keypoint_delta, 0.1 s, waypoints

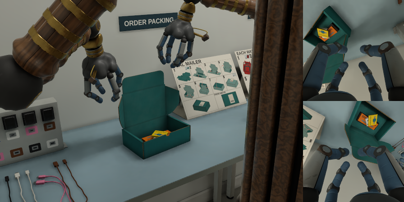R 74 261 1218, -30 95 8, -92 -27 -29, 40, tips 0 -29 179, 29 0 179, 0 30 178, -29 0 179. L -180 340 1051, 10 93 35, -73 31 -61, 54, tips 0 38 179, 36 0 179, 0 -36 179, -36 0 179. Base. Camera 590, -1 34 94, 100 4 0

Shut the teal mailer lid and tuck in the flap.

R448477498533503491517511513t500500500i501500500m500501500r499500500 L471521522497508463525507481t500507500i509500500m500492500r492500500 B499500500
